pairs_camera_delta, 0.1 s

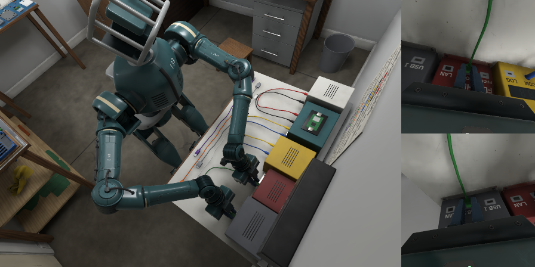R 119 311 889, 50 64 59, 59 -75 31, 15. L 221 196 933, 50 63 59, 58 -75 31, 11. Base. Camera 982, -15 -48 -86

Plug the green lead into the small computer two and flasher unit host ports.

R: position x=+7 y=+5 z=-4 rotation rx=-0.5 ry=+0.7 rz=-0.2 grip=-14 | L: position x=+8 y=+5 z=-4 rotation rx=-0.7 ry=+0.6 rz=-0.2 grip=-11 | base forward=+0 left=+0 turn_left=+0.0
